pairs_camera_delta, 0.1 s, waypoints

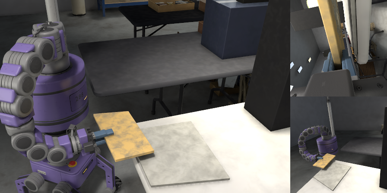R -138 153 1136, 92 -22 33, 2 85 52, 18. Base. Camera 780, 2 -85 -52

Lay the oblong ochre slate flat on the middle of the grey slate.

position x=+6 y=+2 z=-5 rotation rx=+0.4 ry=+0.5 rz=-0.7 grip=-18 | base forward=+0 left=+1 turn_left=+0.0
